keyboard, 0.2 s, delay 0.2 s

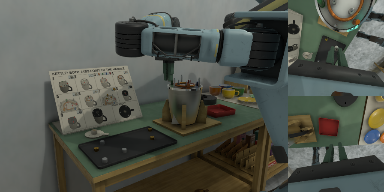R 468 98 1238, 1 100 -1, 71 0 71, 16. L 103 149 951, 1 100 -1, 72 -2 -70, 12. Base. Camera 395, 0 23 97, 100 0 0

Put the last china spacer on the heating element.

L> d31 r6 w32 e3 x4
